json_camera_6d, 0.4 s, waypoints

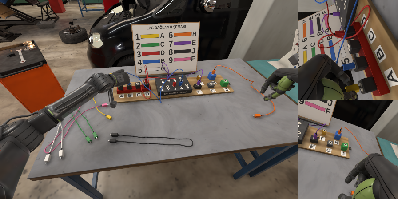R 425 -21 496, -17 66 73, 24 -69 68, 12, tips 15 28 124, 15 66 125, 6 44 74, -10 40 66, -21 39 60. L -162 -97 755, -35 -6 93, -89 34 -31, 1, tips 15 -35 124, 16 -57 126, 7 -45 63, -10 -43 56, -22 -42 51. Base. Head 4 45. Camera 1376, 0 -70 -71
{"right": {"position": [0.425, -0.021, 0.496], "rotation": [-0.956, -0.289, 0.043, 0.240, -0.694, 0.679], "gripper": 0.012, "thumb": [0.015, 0.028, 0.124], "index": [0.015, 0.066, 0.125], "middle": [0.006, 0.044, 0.074], "ring": [-0.010, 0.040, 0.066], "little": [-0.021, 0.039, 0.060]}, "left": {"position": [-0.162, -0.097, 0.755], "rotation": [0.295, 0.940, 0.170, -0.889, 0.335, -0.313], "gripper": 0.001, "thumb": [0.015, -0.035, 0.124], "index": [0.016, -0.057, 0.126], "middle": [0.007, -0.045, 0.063], "ring": [-0.010, -0.043, 0.056], "little": [-0.022, -0.042, 0.051]}, "base": [0.000, 0.000, 0.000], "head": [0.067, 0.790]}

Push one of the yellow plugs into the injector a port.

{"right": {"position": [0.424, -0.021, 0.496], "rotation": [-0.956, -0.289, 0.044, 0.240, -0.693, 0.679], "gripper": 0.012, "thumb": [0.015, 0.028, 0.124], "index": [0.014, 0.066, 0.125], "middle": [0.006, 0.044, 0.075], "ring": [-0.010, 0.041, 0.066], "little": [-0.021, 0.039, 0.059]}, "left": {"position": [-0.166, -0.090, 0.761], "rotation": [0.294, 0.942, 0.165, -0.887, 0.332, -0.320], "gripper": 0.000, "thumb": [0.020, -0.066, 0.110], "index": [0.022, -0.025, 0.109], "middle": [0.007, -0.045, 0.063], "ring": [-0.011, -0.043, 0.056], "little": [-0.021, -0.041, 0.051]}, "base": [0.000, 0.000, 0.000], "head": [0.065, 0.790]}
